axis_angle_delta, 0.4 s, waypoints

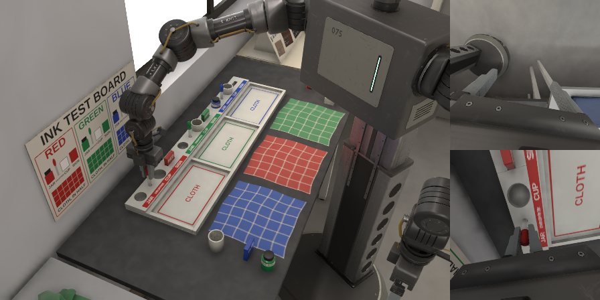R 570 -390 81, 0 0 -100, -51 86 0, 15. L 328 401 222, 0 0 -100, 94 33 0, 110. Base. Camera 955 609 1075, -44 -62 -65, -82 57 0

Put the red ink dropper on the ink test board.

right position: 0.0 0.1 -1.0; gripper: 1.3
left position: 0.0 0.0 0.0
base: 0.0 0.0 0.0
